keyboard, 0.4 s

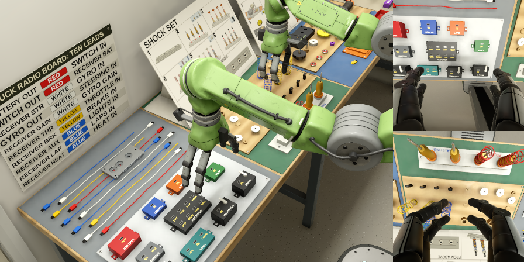R 169 788 1063, 1 100 -1, -53 0 -85, 37, tips 19 -26 147, 18 26 147, -18 25 146, -18 -26 146. L -29 759 681, 0 100 0, 61 0 79, 126, tips 18 74 147, 18 -74 147, -18 -74 147, -18 74 147. Base. Camera 910, -6 69 72, 100 8 0

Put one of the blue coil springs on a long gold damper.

R> a22 f21 w53 e5
